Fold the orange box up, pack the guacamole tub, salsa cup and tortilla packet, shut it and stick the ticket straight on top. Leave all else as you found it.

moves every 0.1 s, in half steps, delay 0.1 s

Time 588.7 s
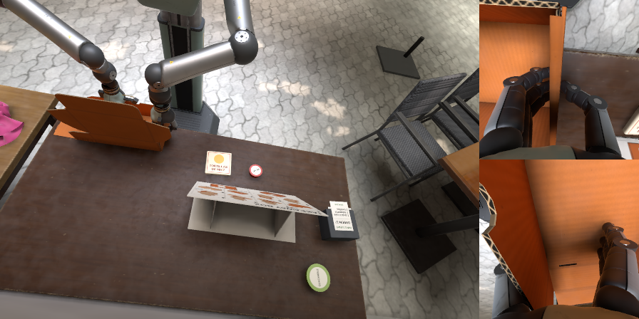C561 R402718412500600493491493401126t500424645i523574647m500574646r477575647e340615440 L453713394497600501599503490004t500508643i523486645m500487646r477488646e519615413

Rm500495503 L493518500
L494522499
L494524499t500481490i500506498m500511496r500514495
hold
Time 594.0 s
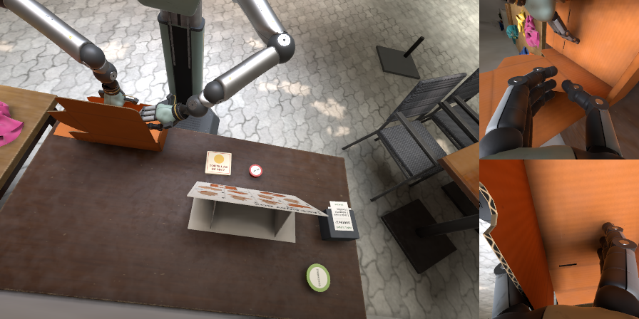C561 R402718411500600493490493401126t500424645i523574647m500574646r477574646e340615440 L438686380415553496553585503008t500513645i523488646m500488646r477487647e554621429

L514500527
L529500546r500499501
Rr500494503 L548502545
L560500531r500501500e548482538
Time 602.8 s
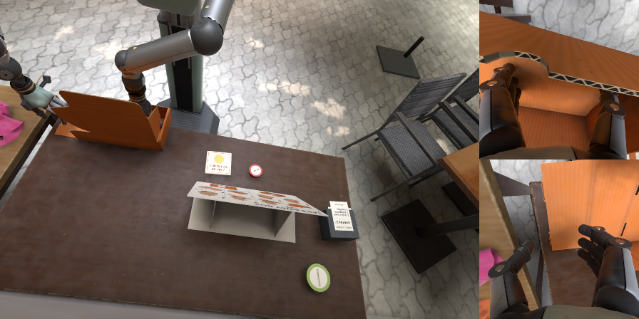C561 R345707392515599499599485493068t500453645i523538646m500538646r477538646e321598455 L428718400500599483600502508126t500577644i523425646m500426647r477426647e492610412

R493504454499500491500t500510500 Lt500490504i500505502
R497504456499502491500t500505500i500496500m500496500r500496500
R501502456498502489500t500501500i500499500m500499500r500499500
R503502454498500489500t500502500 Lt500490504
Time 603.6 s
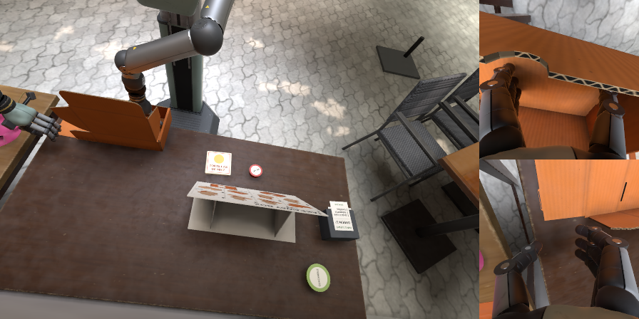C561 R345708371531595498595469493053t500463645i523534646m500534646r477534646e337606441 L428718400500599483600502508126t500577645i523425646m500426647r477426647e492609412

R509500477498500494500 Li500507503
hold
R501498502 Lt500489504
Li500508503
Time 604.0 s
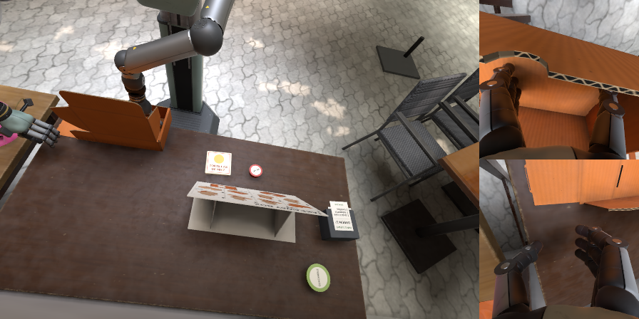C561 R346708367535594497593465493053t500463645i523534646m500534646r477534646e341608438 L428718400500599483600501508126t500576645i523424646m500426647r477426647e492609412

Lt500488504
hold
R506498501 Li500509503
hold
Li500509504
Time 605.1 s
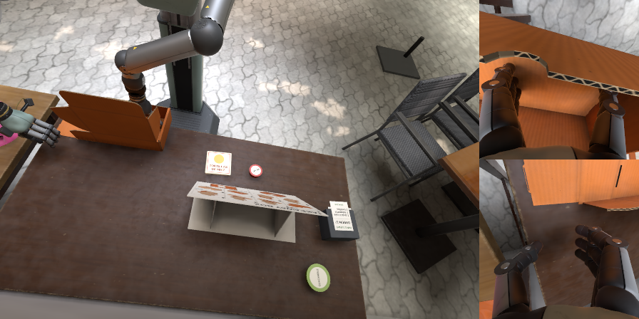C561 R349708366536593497593464492053t500463645i523534646m500534646r477534646e342609437 L428718400500599483600502508126t500577645i523425646m500426647r477426647e492609412

R571512497500500493500
R555510520500500493500 Lt500486505
R523506557e435488543
R510500578 Li500512504
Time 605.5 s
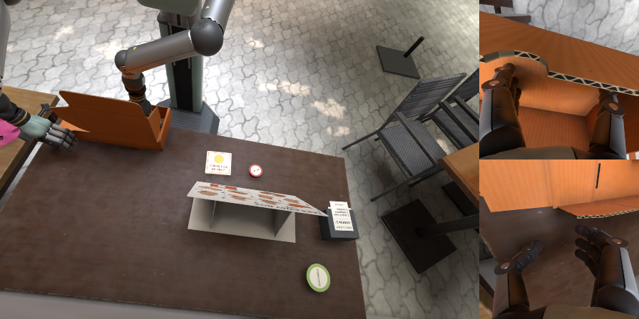C561 R362711368540591497591460492053t500463645i523534646m500534646r477534646e336609442 L428718400500599483600502508126t500576645i523425646m500426647r477426647e492609412

R525496575 L501516502
R546498563
R559498554
R566500549i500501500 L504516502t500485505
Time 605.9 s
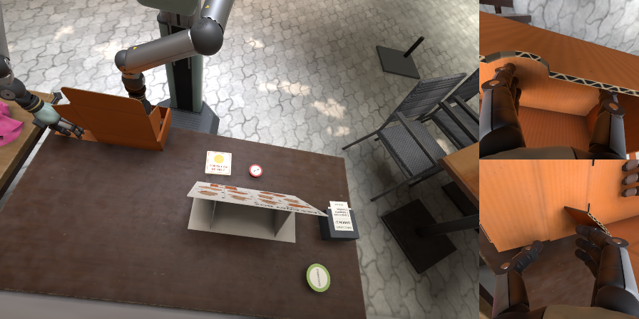C561 R368711383540591497591460492053t500463645i523534646m500534646r477534646e324608452 L428718400500599483600502508126t500577645i523425647m500426647r477426647e492609412

R570498542
R568498531 Li500512503
R567498512 L502516503499500503500
R561500494r500503500e527500472 Lt500485505
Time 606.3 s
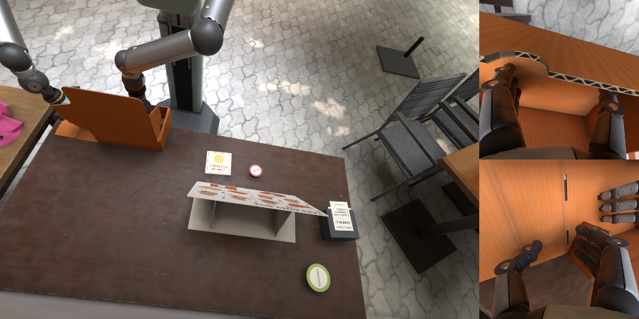C561 R382711391541591497591459492053t500463645i523534646m500534646r477532646e324609453 L428718400500599483600502508126t500576645i523425646m500426647r477426647e492610412

R553500478e533502467
R537498472r500503500e531504471 Li500513504
R520500479r500503501
R508500487 Li500513505
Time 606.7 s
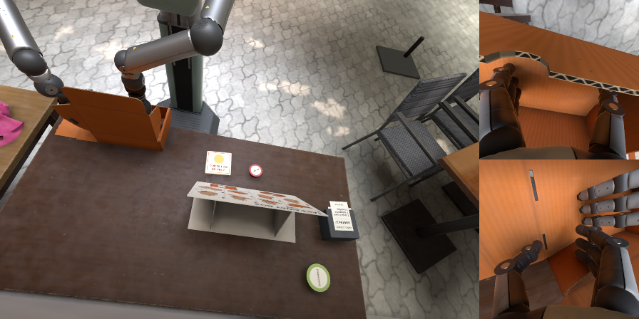C561 R392711387541591497591459492053t500463645i523534646m500534646r477534646e330610447 L428718400500599483600501508126t500576645i523425646m500426647r477426647e492610412

Lt500484505
R488498501
R464498508 Li500514505
R439500513
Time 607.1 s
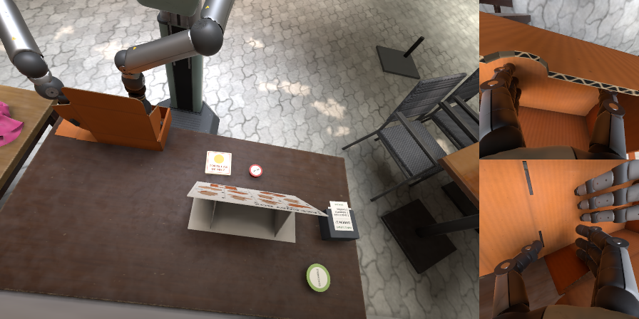C561 R390711386541591497591459492053t500463645i523534646m500534646r477536647e328609448 L428718400500599483600501508126t500576645i523425646m500426647r477426647e492610412

R420500514r500499499
R411500512
R410500514r500499499
R418498530t500503500i500497500m500497500r500497500e469490536 Li500515505
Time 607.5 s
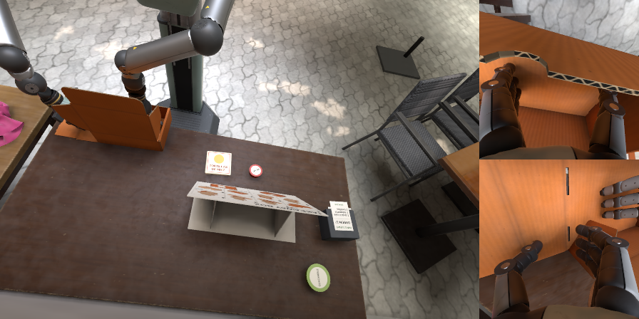C561 R372711389541591497591459492053t500463645i523534646m500534646r477535646e321608456 L428718400500599483600502508126t500576645i523425646m500426647r477426647e492610412

R430498558499500496500t500505500i500495500m500495500r500494500e455490555
R445500582500500493500t500505500r500495500e449494574
R464500595499500491500t500505500i500495500m500495500r500495500e449498581
R480500601499500491500t500505500i500495500m500495500r500495500e454498585
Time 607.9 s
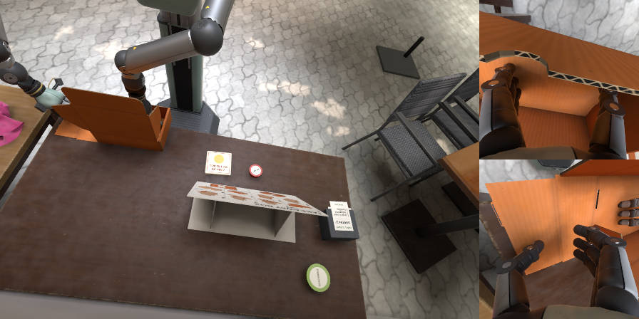C561 R358711403544590496589456492045t500467645i523530646m500530647r477530646e310606472 L428718400500599483600502508126t500576645i523425646m500426647r477426647e492609412

R496500603500500493500t500505500e463500587
R507500602502500492500t500506499e471496585
R516500601500500490500t500501500r500500501 Lt500483506
R536498580500500490500t500504499i500498500m500498500r500499500
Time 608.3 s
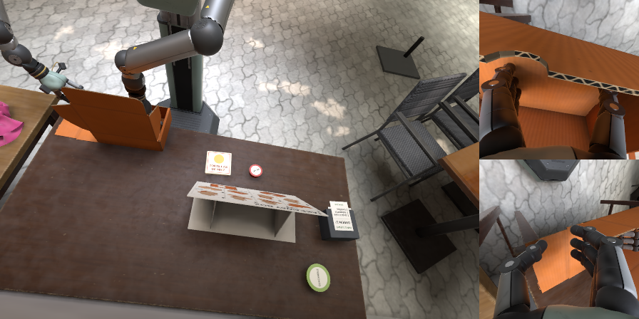C561 R357711426549587496586450492035t500473645i523526646m500526646r477526646e303606491 L428718400500599483600502508126t500576645i523425647m500426647r477426647e492610412

R568500546500500493500t500501500i500499500m500499500 Li500515505
R569500498500500493500
R529500451t500499500
R504498424 Li500515504
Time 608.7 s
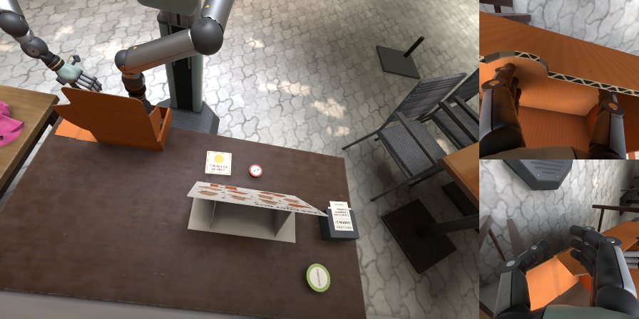C561 R369711431554584495583445493033t500474645i523525646m500525646r477526646e304607489 L428718400500599483600502508126t500576645i523426647m500426647r477426647e492610412

R514498425e522504429 Li500516504
R534498430e526502429
R548498435
R555500443 Lt500483505
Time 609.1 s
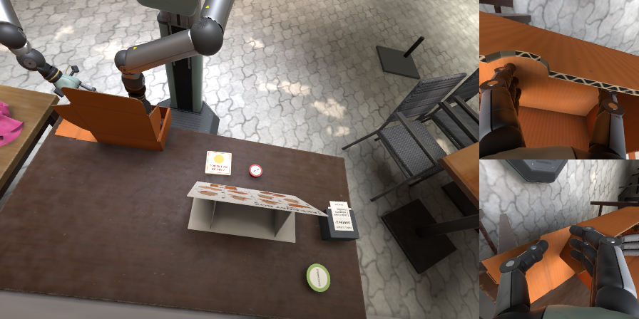C561 R373711415555584496583445493034t500473645i523525646m500525646r477525646e309608475 L428718400500599483600502508126t500576645i523426646m500426647r477426647e492610412

R558500450
R560498461
R565498477 Li500516505
R561500497i500503501
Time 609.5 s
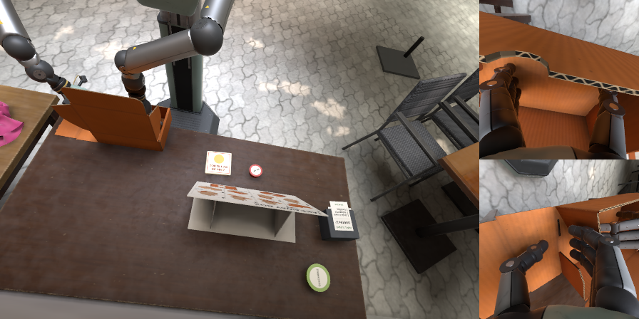C561 R386711405555584496583445492034t500473645i523523646m500525646r477525646e315611464 L428718400500599483600502508126t500576645i523426646m500426647r477426647e492609412

R553500514
R539500522i500503500
R519498514i500503500 Li500516506
hold
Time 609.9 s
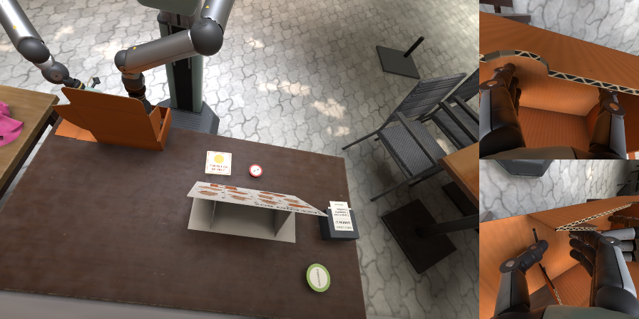C561 R396711408555584496583445492034t500473645i523525647m500525646r477525646e316612463 L428718400500599483600502508126t500576645i523426646m500426647r477426647e492610412

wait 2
Li500516505
L502516503t500483506
R500500500i500500501
hold
R500500500i500499500
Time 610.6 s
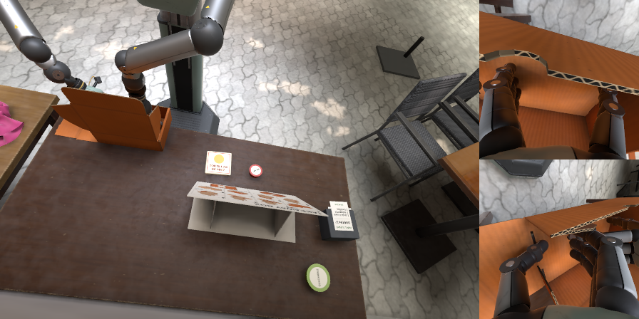C561 R395711408555584495583445492034t500473645i523527647m500525646r477525646e316612463 L428718400500599483600502508126t500576645i523426647m500426647r477426647e492609412

Li500516504
Lt500483505
Ri500498500
R505500507
R508498512
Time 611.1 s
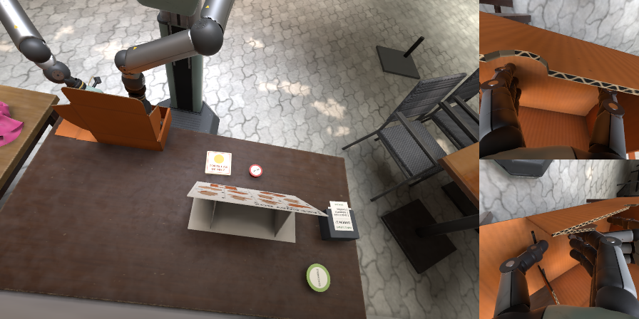C561 R396711408555584496583445492034t500473645i523525647m500525646r477525646e316613463 L428718400500599483600502508126t500576645i523426646m500426647r477426647e492609412

hold
R501500502
R477500499
R452500497i500500499e489486512
